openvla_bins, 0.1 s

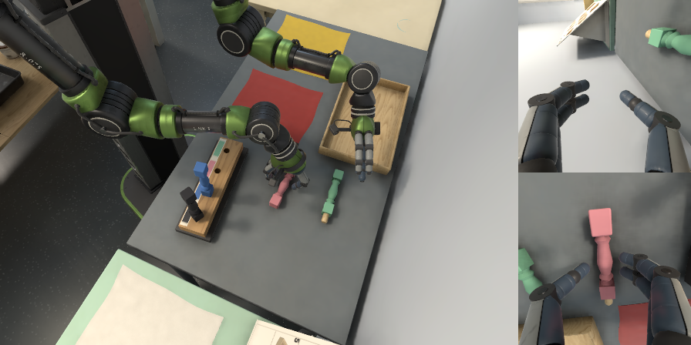R 72 25 930, -1 48 88, -89 -40 21, 42, tips 0 -30 145, 12 29 147, -12 29 146. L 256 -2 827, -9 95 -29, 22 31 92, 43, tips 0 31 145, 12 -30 146, -12 -30 146. Base. Camera 841, 0 -48 -88

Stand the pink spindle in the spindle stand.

128 129 130 128 128 128 66 128 129 128 128 128 128 128 128 128 128 128 128 128 128 128 87 128 128 128 128 128 128 128 128 128 128 128 128
